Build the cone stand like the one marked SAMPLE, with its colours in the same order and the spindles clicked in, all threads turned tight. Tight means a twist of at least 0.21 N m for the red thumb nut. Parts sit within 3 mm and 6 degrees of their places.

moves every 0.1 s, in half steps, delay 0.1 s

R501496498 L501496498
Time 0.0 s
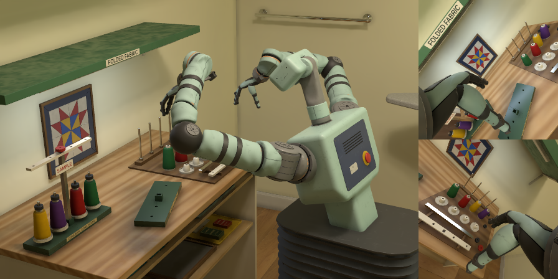C521 R527682824500600500417500556081t513490603i518589604m503590605e610655848 L468663736500600500583500444081t513510603i518411604m503410605e481654657

hold
L501500496
L496504492501498498500e494516498
L490508487504496495500e490526500
L484514482504494495500e491532492
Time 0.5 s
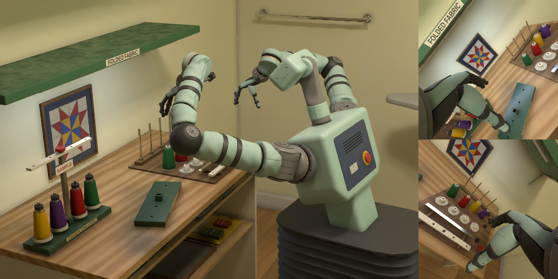C521 R527682824500600500417500556081t513490603i518589604m503590605e609655848 L467664735501600501584499445081t513510603i518411604m503410605e481655657

L480518477505492494500e492534491
L477522468503490493500e491544485
L473524460503488493500e492548481
R503498500e497502500 L469526452506486492500e496554476
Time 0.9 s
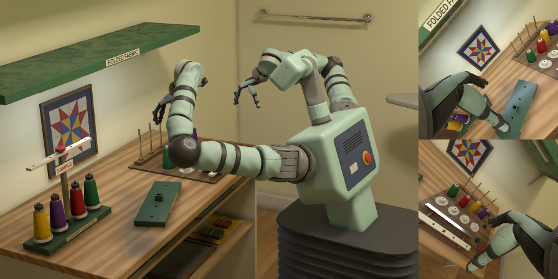C521 R527682824500600500417500556081t513490603i518589604m503590605e610655848 L462669729506600504587497451081t513510603i518411604m503410605e479663654

L467528442506482492500e503556471
L465530431503480493500e508554465
L466530424502478494500e513550462
L468528415500474497500e518546458
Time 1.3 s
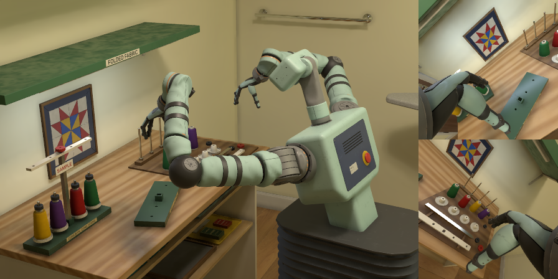C521 R527682824500600500417500556081t513490603i518589604m503590605e610655847 L455675716511599510592493463081t513510603i518411604m503410605e480675646

L471526408498472499500e524544455
L477522404497472500500e528534456
L482518404494472501500e532526454
L490512404493472502500e535514456
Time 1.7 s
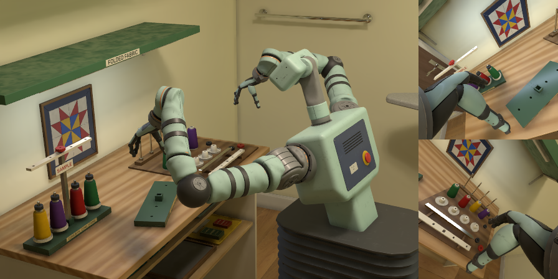C521 R526682824500600500417500556081t513490603i518589604m503590605e610655847 L448681696510599512598492482081t513510603i518411604m503410605e486684635

L495504407490472502500e534506461
L499498412490474502500e534502461
L503496420489478504500e533494465
L505490433489480504500e529492470
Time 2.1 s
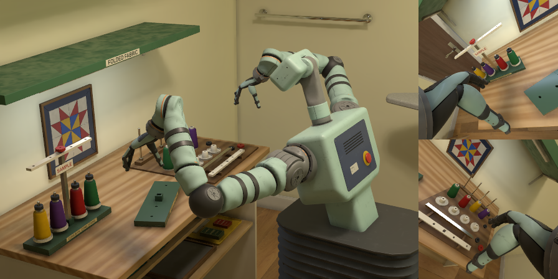C521 R527683824500600500417500556081t513490603i518589604m503590605e610655848 L447683676506599509600494503081t513510603i518411604m503410605e494687625

L509484441491482505500e527486476
L510488449491484505500e521490481
Re496498499 L510484459491488505500e520486485
L507490472493492502500e512488492
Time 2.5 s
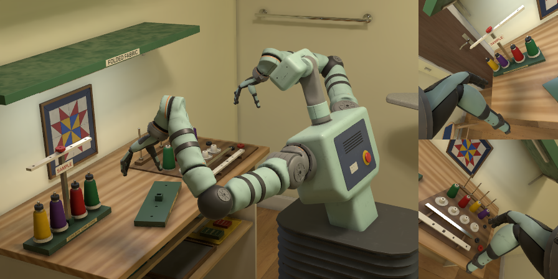C521 R527682824500600500417500556081t513490603i518589604m503590605e610654847 L448680663501600503599498516081t513510603i518411604m503410605e501685619

L504492485494494501500e505490497
L503494493e505492497
Le501498498
hold
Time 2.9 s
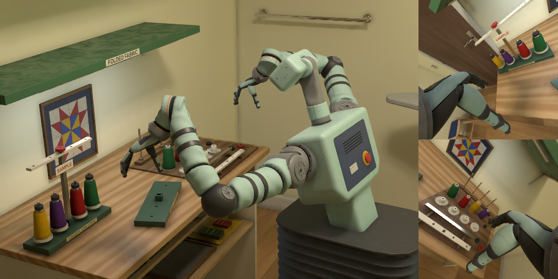C521 R526682824500600500417500556081t513490603i518589604m503590605e610655847 L448680660501600500598500519081t513510603i518411604m503410605e503683617

hold
hold
hold
L504494501
L506492499
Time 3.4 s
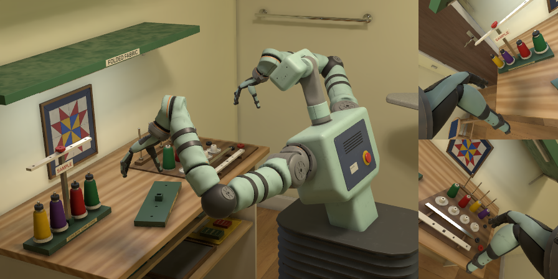C521 R526682824500600500417500556081t513490603i518589604m503590605e610654847 L448679660501600500598499519081t513510603i518411604m503410605e503683617

L506492499
hold
hold
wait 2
R502500494494502501500
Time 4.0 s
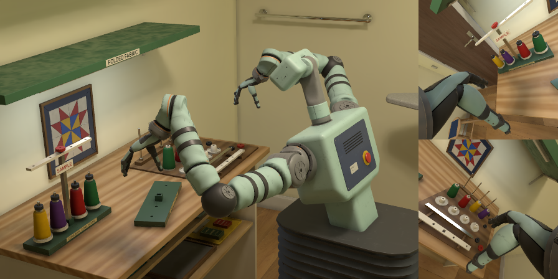C521 R527682824500600500417500556081t513490603i518589604m503590605e610654847 L448679660501600500598499519081t513510603i518411604m503410605e503683617

R503504487486504502500
R502508481479506501500
R503510474470508502500
R505510465462512500500
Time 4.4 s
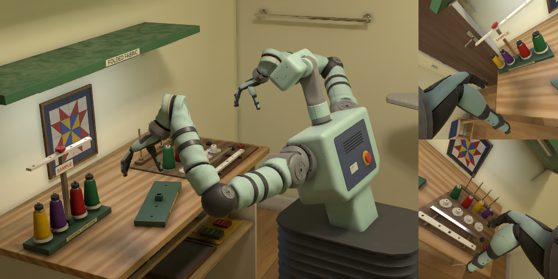C521 R526683821500600491419505558081t513490603i518589604m503590605e610656848 L448679660501600500598499519081t513510603i518411604m503410605e503683617

R507510457453516498500e499514504
R504508450443522498500e502514504
R505502445434526496500e505520507
R508494442428530491500e502524507
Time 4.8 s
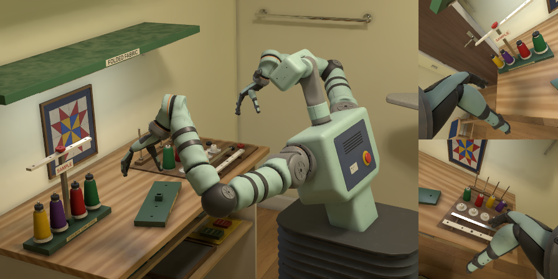C521 R527686810497590457427527562081t513490603i518589604m503590605e610659849 L448679660501600500598499519081t513510603i518411604m503410605e503683617

R509484438420536485500e504526508
R508474439411540480500e507530508
R505460445403544471500e511530509
R504446454396546460500
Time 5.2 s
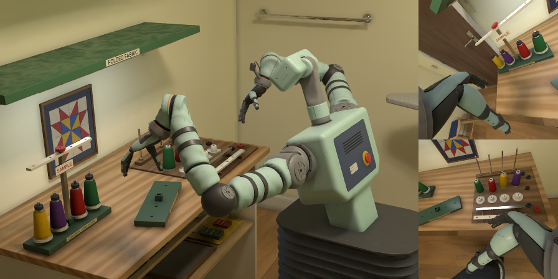C521 R528682796487552415448569550081t513490603i518589604m503590605e612664851 L448679660501600500598499519081t513510603i518411604m503410605e503683617

R502434466392548452500
R498426483387548443500
R494420501380546432500
R491420521375540423500
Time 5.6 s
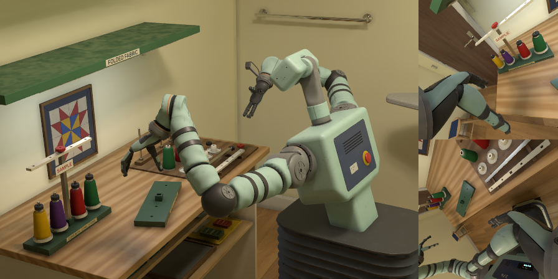C521 R526667788459486410489599490081t513490603i518589604m503590605e615670852 L448679660501600500598499519081t513510603i518411604m503410605e503683617

R483420540371534417500e515536504
R467422553367532416500e505534504
R447430560373532429500
R431442555393536445500
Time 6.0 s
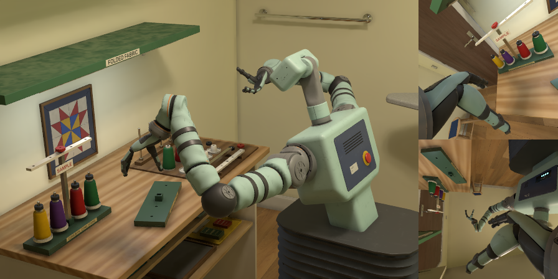C521 R520649797418459459523542412081t513490603i518589604m503590605e619676853 L448679660501600500598499519081t513510603i518411604m503410605e503683617

R425460545411538454500
R429480538419536458500
R436498535423536456500
R445516533427536454500
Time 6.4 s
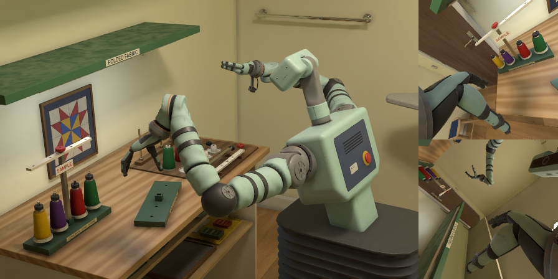C521 R504641809402483507499467406081t513490603i518589604m503590605e611678853 L448679660501600500598499519081t513510603i518411604m503410605e503683617

R456530526429534454500 L506496499
R467542519435534453500e455496495
R476552511441534452500
R488556503448534453500
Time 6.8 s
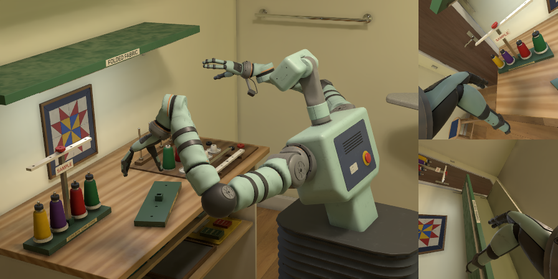C521 R493649816409528529459432439081t513490603i518589604m503590605e602678852 L449679660501600500598499519081t513510603i518411604m503410605e503683617

R500558500454534455500e456492491
R512558502458534456500e462492490
R520562503458534456500e466496491
R531562507458534456500e473500492
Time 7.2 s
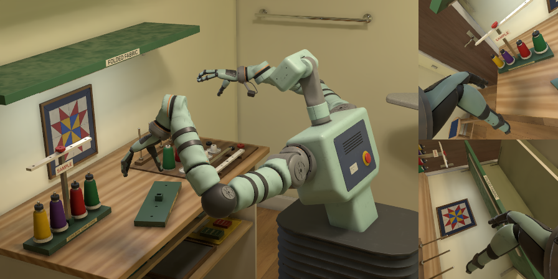C521 R492664817434568531426436480081t513490603i518589604m503590605e593676851 L448679660501600500598499519081t513510603i518411604m503410605e503683617

R539562509458534456500e481504495
R546554506461532456500e485504496
R545546505466528460500e487508497
R542536503474524466500e491506498
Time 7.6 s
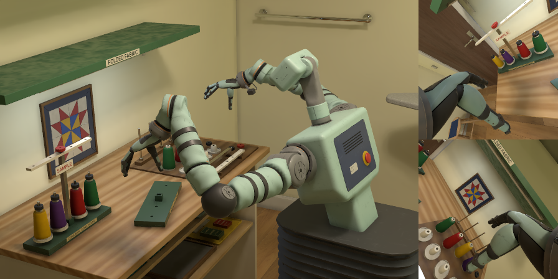C521 R501679818467593518408464517081t513490603i518589604m503590605e590677850 L449679660501600500598499519081t513510603i518411604m503410605e503683617

R540530501480520471500e493506499
R536522500484516475500e493506499
R530514501488512480500e494506498
R523508500491508485500e494504498
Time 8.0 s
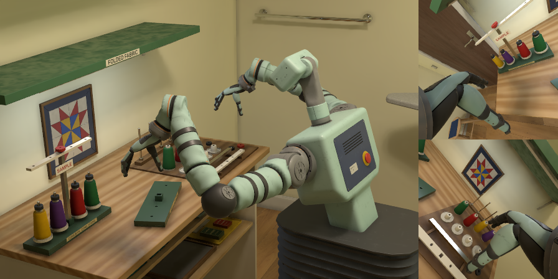C521 R510687818491599505407489536081t513490603i518589604m503590605e589678849 L449679660501600500598499519081t513510603i518411604m503410605e503683617

R518506499494506488500e494504498
Re493508499
R504498501
R504498501498500499500
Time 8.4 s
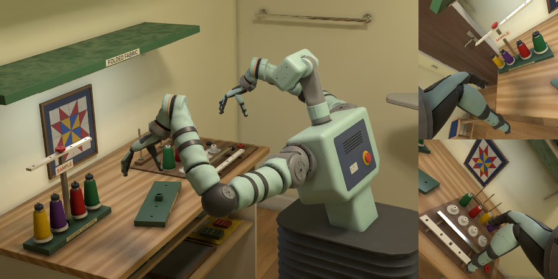C521 R514689817499600501408499540081t513490603i518589604m503590605e588678849 L449679660501600500598499519081t513510603i518411604m503410605e503683617

hold
hold
R503498500
hold
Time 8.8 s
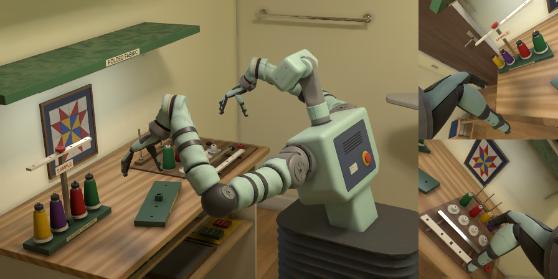C521 R514689817500600500408500540081t513490603i518589604m503590605e588678849 L449679660501600500598499519081t513510603i518411604m503410605e503683617

hold
R504496501
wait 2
R503496500
R504490498e506484499 L506490499e504486495
R507476498502500501500e519454495 L507476498500500503500e517462488
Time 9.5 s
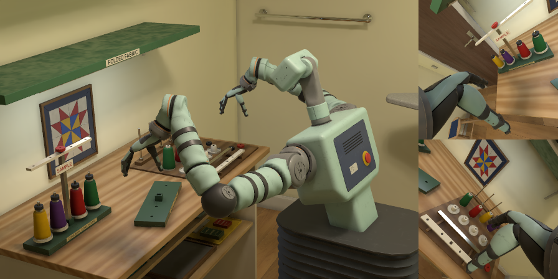C521 R514688818500600500408500540081t513490603i518589604m503590605e588678849 L449679660501600500598499519081t513510603i518411604m503410605e503683617

R507460498e528434491 L508460496e525438484
R508448496500500503500e526424487 L510450498e527422486
R507444498e521428486 L508444499502500501500e520422491
R502446501e517432485 L503444503e515426494
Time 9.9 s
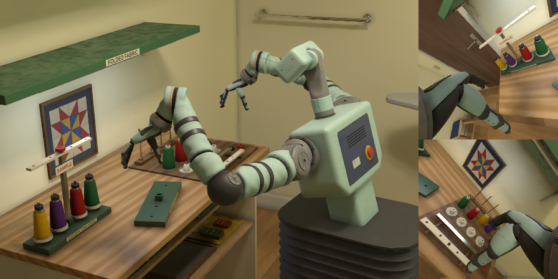C521 R515681817499600501408499540081t513490603i518589604m503590605e594664848 L449671659499600500598501519081t513510603i518411604m503410605e508671614

R500450503e514438486 L500450503e515428494
R500456503e511448486 L502456501e514434496
R502460501e510452488 L503458500e512438494
R503458500e510450488 L503456500e512436497
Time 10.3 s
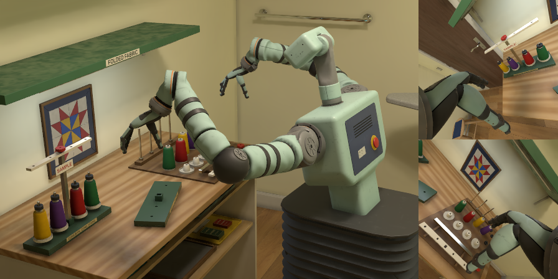C521 R515669817499600501408499540081t513490603i518589604m503590605e597649844 L449660659499600501598501519081t513510603i518411604m503410605e512655613

R503462500e509456489 L503460500e510442498
R503462503e506456489 L503458503e508440499
R502460501e507454488 L503458503500500500500e510438498
R502462501e504454488 L502460501e510436500
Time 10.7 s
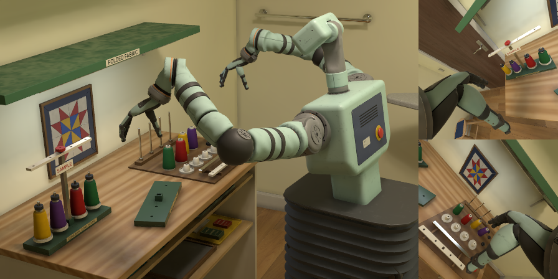C521 R515661817499600501408499540081t513490603i518589604m503590605e600638842 L449652660499600501598501519081t513510603i518411604m503410605e514642612

R502466501500500500500e503456490 L502462501e508440499
R500476503e505462491 L502474501500500500500e508446499
R500488503498500499500e502476494 L500486503e506464499
R502498501 Le499490502
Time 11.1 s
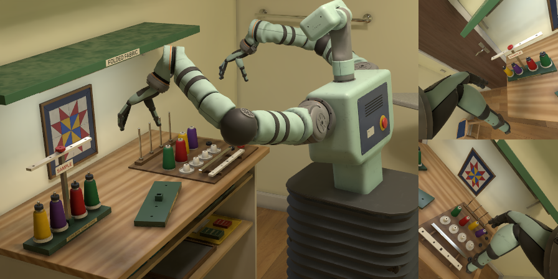C521 R514654817499600501408499540081t513490603i518589604m503590605e601628840 L449645660500600500598500519081t513510603i518411604m503410605e517630611

L502496501500500500500
R502496501
hold
L506494499
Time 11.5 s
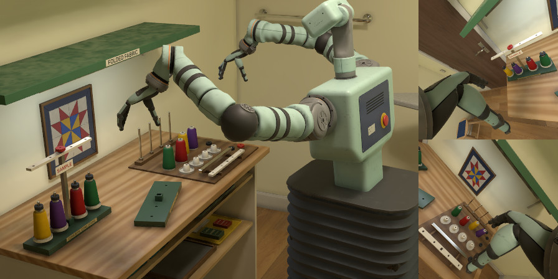C521 R514655818500600500408500540081t513490603i518589604m503590605e601628839 L448645660500600500598500519081t513510603i518411604m503410605e517628611

B502500506
B508499518
B515499534
B522499548
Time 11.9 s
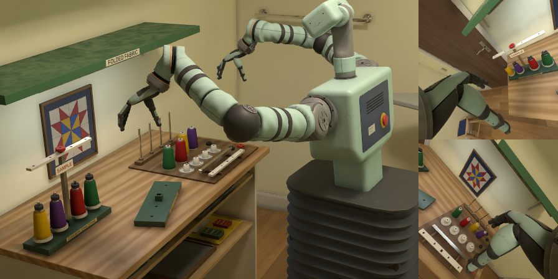C521 R511654816500600500407500538081t513490603i518589604m503590605e597628840 L450644657500600500598500522081t513510603i518411604m503410605e518628610

B527499559
B529499565
B530499567
B529499565
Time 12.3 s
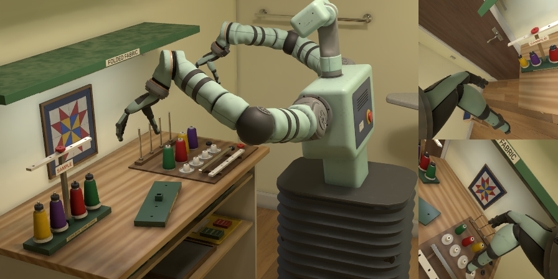C521 R484655805500600500402501522081t513490603i518589604m503590605e566628843 L451645638500600500593500538081t513510603i518411604m503410605e527628603

B526499559
B522499549
B516500535
B508500519
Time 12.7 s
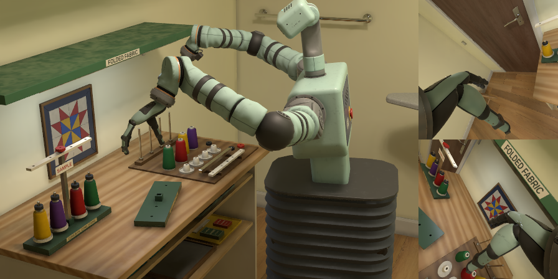C521 R460655788500600500400500504081t513490603i518589604m503590605e534627840 L457645617500600500584500554081t513510603i518411604m503410605e539629597

hold
hold
hold
hold
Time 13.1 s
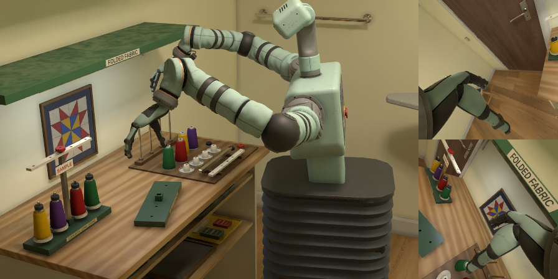C521 R457654784500600500400500500081t513490603i518589604m503590605e528627839 L459645613500600500582500557081t513510603i518411604m503410605e541629596

hold
hold
hold
hold
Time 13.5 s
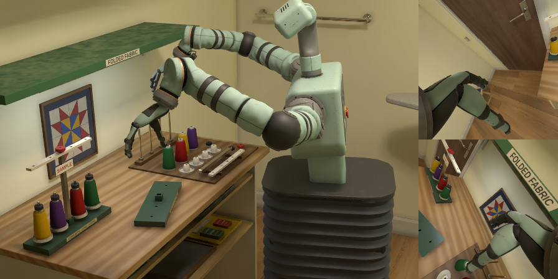C521 R456655784500600500400500500081t513490603i518589604m503590605e528628839 L458645614500600500582500557081t513510603i518411604m503410605e541628596

hold
hold
R498528506500498500500t500505501i500495501m500494500
R491560511500496500500t500511501i500489501m500489500
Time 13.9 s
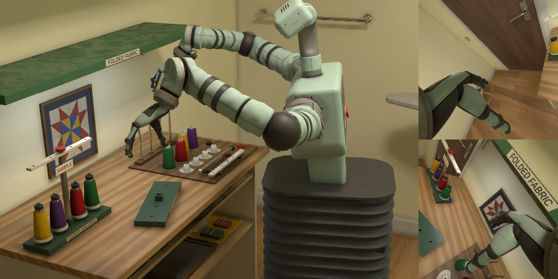C521 R457654784500600500400500500081t513490603i518589604m503590605e528627839 L459645613500600500582500557081t513510603i518411604m503410605e541629596

R489582517500494500500t500511501i500488501m500488500
R487594520500494500500t500512500i500489500m500488500
R482596526499492502500t500511500i500489500m500488500
R474590533499492502500t500512500i500489500m500488500
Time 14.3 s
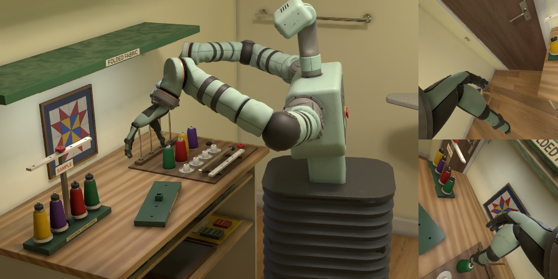C521 R454672787501600500400501497062t513502605i518576606m503576605e528638841 L459645613500600500582500557081t513510603i518411604m503410605e541629596

R461576546500492500500t500512500i500489500m500488500
R451562558500492500500t500511500i500488500m500488500
R441542568500492503500t500510500i500488500m500488500
R434524575500494503500t500510500i500494500m500495500
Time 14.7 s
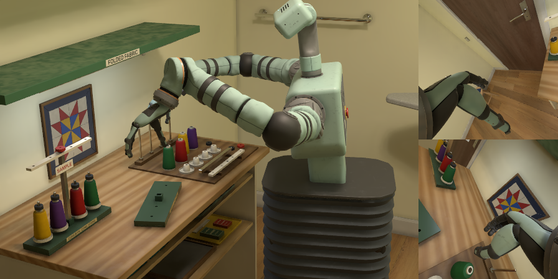C521 R445689796501600500400501490033t513516605i518561606m504561605e529649842 L459645613500600500582500557081t513510603i518411604m503410605e541629596

R430512577500494503500t500504500i500496500m500496500
R431506576500494503500t500502500m500499500
R434506573502494501500t501512496i500490497m500494498
R439508566502494501500t500502500i500499500m500499500
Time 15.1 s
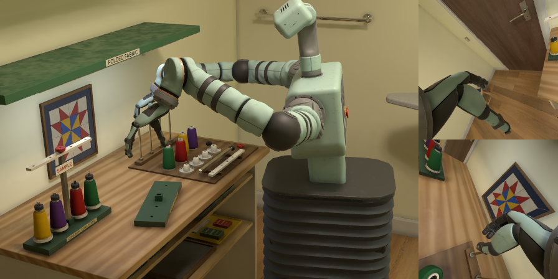C521 R429694813500600499401500485018t513523605i518554606m504554605e523653836 L459645614500600500582500557081t513510603i518411604m503410605e541629596

R463520542
R486526517i500504501
R498516506
hold
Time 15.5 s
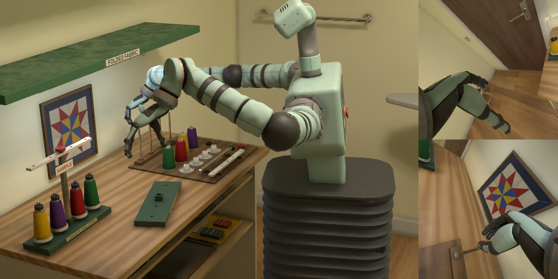C521 R420700822501600500402501482014t513526605i518553606m503553605e516656827 L459645613500600500582500557081t513510603i518411604m503410605e541629596

hold
hold
hold
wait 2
R504494501
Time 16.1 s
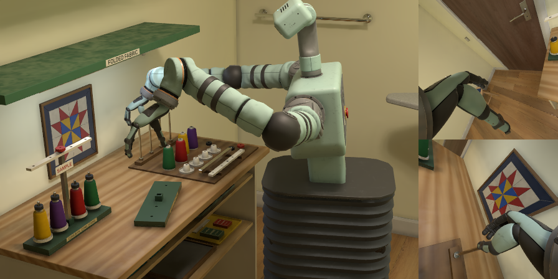C521 R420700822500600500402500482015t513526605i518553605m504553605e516656827 L459645613500600500582500557081t513510603i518411604m503410605e541629596

hold
hold
hold
R512530507
R518564512500502500500
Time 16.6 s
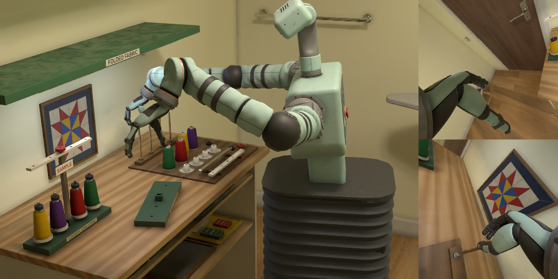C521 R420700822500600500402500482015t513526605i518553605m504553605e516656827 L459645613500600500582500557081t513510603i518411604m503410605e541629596

R514582511
R506584505t500504500i500497500m500497500
R504566501t500507500i500495500m500495500
R504540498i500494500m500495500
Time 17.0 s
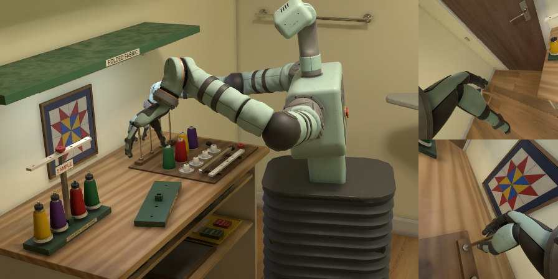C521 R422717824500600500401500483014t513526605i518553605m504553605e518664826 L459644614500600500582500557081t513510603i518411604m503410605e541629596

R503518500t500506500i500494500m500494500
Rt500503500i500494500m500494500
R504500501t500501499i500494499m500494499
Rt500506498i500498499m500499499
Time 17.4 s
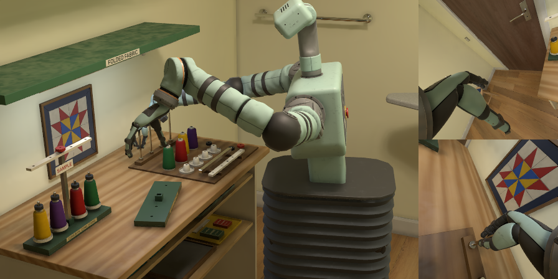C521 R422722824500600500401500483002t513531605i518546606m503546606e517667824 L459645613500600500582500557081t513510603i518411604m503410605e541629596

Rt501510497i499497498m500499498
Rt501512496i499497498m500498498
R504494501
R503464500
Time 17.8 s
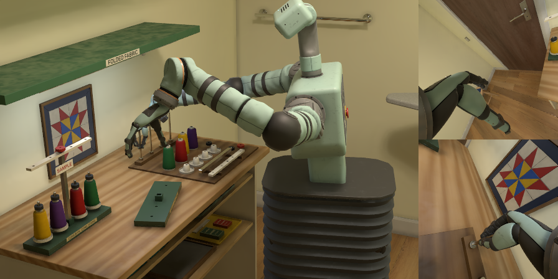C521 R423723824500600500401500483000t513533605i517543605m503546605e517667824 L459645613500600500582500557081t513510603i518411604m503410605e541629596

R503434497499498502500t500508497i500498499
R508434473499488502500t500509497i500497499e505472519
R514454447500476500500t499507498e504482511
R518474430500468500500t499506498i500498499e499496502
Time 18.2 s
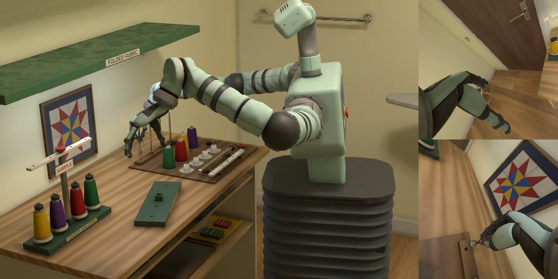C521 R423713822500600500402500480000t514534604i517544605m503546605e519663828 L459645614500600500582500557081t513510603i518411604m503410605e541629596

R520488418500464500500i500497499m501496498
R520496408500462500500t499507497
R522498402500464500500t499508497
R523496398497472500500m500495498
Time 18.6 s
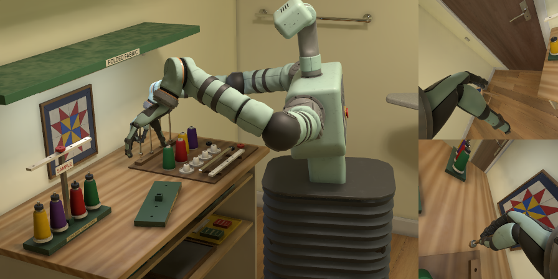C521 R426710804500600501411500455000t513534604i518543605m503547605e519663828 L459645613500600500582500557081t513510603i518411604m503410605e541629596

R524496396498480499500
R525496395500484500500
R524496394500486500500
R524496394498486499500
